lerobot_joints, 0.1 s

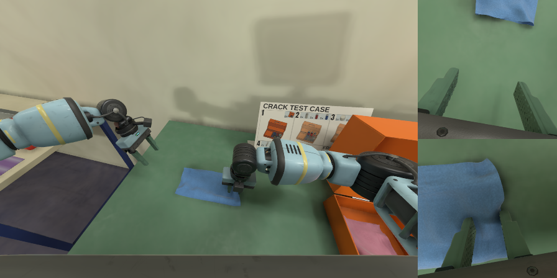R joints 87 31 -92 109 69 -84 88, 407 -103 14, 2 1 -100, -15 -99 -1, 31. L joints 106 49 -99 90 -70 72 111, 505 235 115, -10 -35 -93, -97 26 1, 70. Torso joints 475. Base. Head 0 44. Camera 148 0 549, 72 0 -69, 0 -100 0
{"right_j1.pos": 87.3, "right_j2.pos": 31.1, "right_j3.pos": -91.8, "right_j4.pos": 109.0, "right_j5.pos": 69.1, "right_j6.pos": -83.8, "right_j7.pos": 88.1, "right_grip.pos": 28, "left_j1.pos": 106.5, "left_j2.pos": 48.9, "left_j3.pos": -98.7, "left_j4.pos": 89.7, "left_j5.pos": -70.0, "left_j6.pos": 72.5, "left_j7.pos": 111.3, "left_grip.pos": 63, "t1.pos": 475.1, "forward.pos": 0.0, "left.pos": 0.0, "turn_left.pos": 0.0, "pan.pos": 0.1, "tilt.pos": 44.0}

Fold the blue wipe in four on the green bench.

{"right_j1.pos": 87.0, "right_j2.pos": 31.2, "right_j3.pos": -91.8, "right_j4.pos": 108.7, "right_j5.pos": 69.0, "right_j6.pos": -83.2, "right_j7.pos": 87.8, "right_grip.pos": 28, "left_j1.pos": 106.6, "left_j2.pos": 48.9, "left_j3.pos": -98.7, "left_j4.pos": 89.7, "left_j5.pos": -69.9, "left_j6.pos": 72.6, "left_j7.pos": 111.3, "left_grip.pos": 63, "t1.pos": 474.9, "forward.pos": 0.0, "left.pos": 0.0, "turn_left.pos": 0.0, "pan.pos": 0.1, "tilt.pos": 44.1}
